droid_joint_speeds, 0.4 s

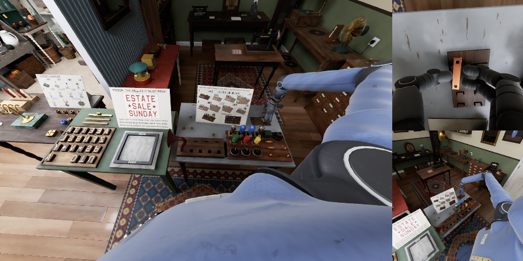R joints 79 71 -116 69 -53 8 -59, 622 -841 16, 0 0 -100, -87 49 0, 19, tips 0 -22 159, 15 20 160, -15 20 160. Torso joints 854. Base. Head -20 54. Camera 123 -36 883, 54 -19 -82, -34 -94 -1

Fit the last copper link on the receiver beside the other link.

[-0.01, 0.00, 0.00, -0.01, 0.01, 0.00, 0.00, 0.94, 0.000, 0.014, -0.001, 0.000, -0.014, -0.001, 0.000, -0.013, 0.000, 0.000, 0.000, 0.000, 0.000, 0.00, 0.00]
